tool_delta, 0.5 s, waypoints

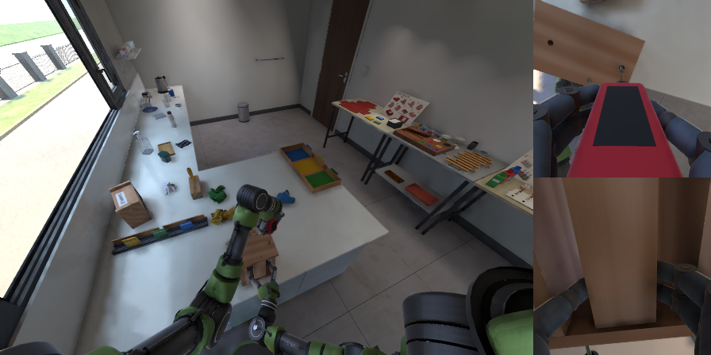R -33 848 319, -37 0 93, -93 0 -37, 53, tips 0 -36 145, 12 35 146, -12 35 146. L 15 642 390, -1 100 -1, 83 1 56, 35, tips 0 26 144, 12 -27 146, -12 -25 146. Base. Head -6 43. Camera 1850, 0 69 73, 100 0 0

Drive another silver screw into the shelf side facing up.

R500500499499500500485t500536488i500467489m500467489 L499500511500500502485t500464482i500529489m500529489 B500500500
